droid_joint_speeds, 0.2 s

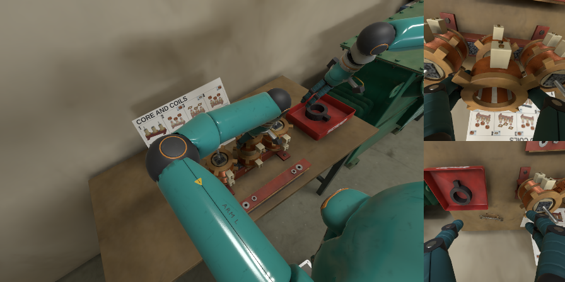R joints 95 92 -64 125 87 -79 -32, 467 -289 270, 38 -1 -93, -1 100 -1, 110, tips 0 -64 145, 12 63 147, -12 63 147. L joints 117 37 -89 101 80 -78 5, 503 -10 201, 37 4 -93, -6 100 2, 85, tips 0 55 145, 12 -46 146, -12 -49 147. Torso joints 450. Base. Camera 153 271 755, 60 -22 -77, -52 -84 -16

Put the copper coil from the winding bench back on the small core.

[0.00, 0.00, 0.00, 0.00, 0.00, 0.00, -0.01, 0.12, 0.000, 0.000, 0.000, 0.000, 0.000, 0.000, 0.000, 0.000, 0.000, -0.13, -0.07, -0.07, -0.01, -0.16, 0.08, 0.08, 0.45, 0.000, 0.000, 0.000, 0.000, 0.000, 0.000, 0.000, 0.000, 0.000, 0.000, 0.000, 0.000, 0.00]
